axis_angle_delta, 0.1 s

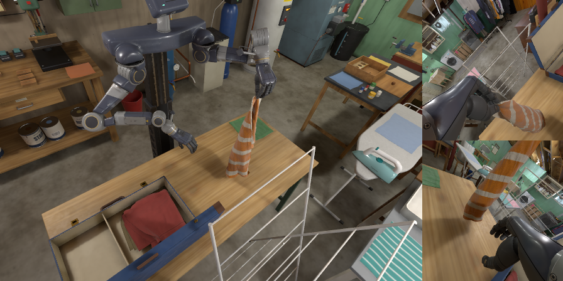R 378 -82 284, 13 11 -99, 76 63 17, 52, tips 15 13 125, 21 80 126, 4 80 126, -13 81 122, -28 82 109. L 558 170 654, 0 0 -100, -97 26 0, 0, tips 15 -37 125, 21 -52 126, 5 -49 126, -13 -47 122, -27 -49 109. Base. Camera 1055 -545 1235, -50 46 -73, 61 79 9

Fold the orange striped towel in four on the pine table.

right position: 0.3 -0.1 -0.2; rotation: 0.00 0.08 1.00 0.8; gripper: 5.6; thumb: 0.0 -0.4 0.0; index: 0.0 0.4 0.0; middle: 0.0 0.5 0.0; ring: 0.0 0.5 0.0; little: 0.0 0.5 0.0
left position: -0.4 -0.2 0.0; rotation: 0.06 0.07 -1.00 3.3; thumb: 0.6 -4.0 -2.2; index: -0.2 2.2 -1.2; middle: 0.0 1.3 -0.8; ring: 0.0 -0.1 0.0; little: 0.0 -0.1 0.0
base: 0.0 0.0 0.0
